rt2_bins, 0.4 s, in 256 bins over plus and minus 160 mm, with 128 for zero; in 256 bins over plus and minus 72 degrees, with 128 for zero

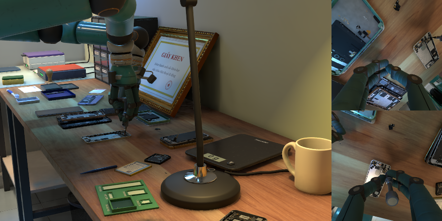R 512 -93 64, 1 0 -100, 39 -92 0, 3, tips 0 -10 145, 12 9 146, -12 12 145. L 563 42 38, -28 -12 -95, -70 -65 29, 0, tips 0 6 145, 12 -4 146, -12 -3 146. Base. Camera 71 -1256 391, 43 87 -25, 89 -45 -2

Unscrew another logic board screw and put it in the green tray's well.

0 126 128 128 127 128 204 255 128 128 128 128 128 128 128 128 128 128 128 128 128 128 128 255 128 128 128 128 128 128 128 128 128 128 128 128
